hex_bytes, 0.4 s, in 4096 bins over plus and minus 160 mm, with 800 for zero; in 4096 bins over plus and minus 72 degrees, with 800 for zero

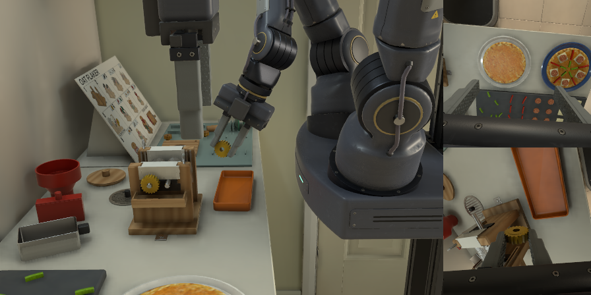R -7 324 894, -47 88 3, 83 45 -34, 32. L -30 124 460, 0 100 0, -4 0 -100, 110. Base. Camera 1304, -1 34 94, 100 4 0

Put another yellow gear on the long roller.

34787984D8AE7D86FDBD4802804801800800800000800800800
